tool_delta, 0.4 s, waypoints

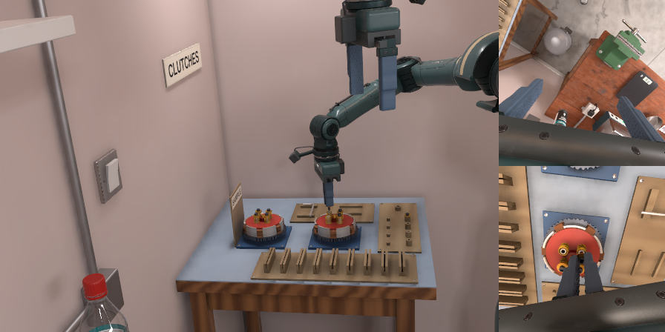R 159 621 1521, 0 100 0, -11 0 99, 9. L 158 187 850, 0 100 0, 18 0 -98, 110. Base. Camera 724, -3 31 95, 100 9 0

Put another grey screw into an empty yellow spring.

R500500510500500500491
